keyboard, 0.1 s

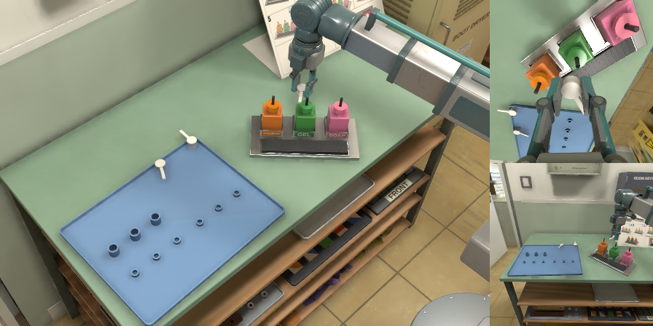R 150 1016 1071, 0 100 0, 83 0 -56, 24. Base. Camera 1184, 1 77 63, 100 -1 0

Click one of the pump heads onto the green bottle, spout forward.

> d3 f6 w1 q2 x8
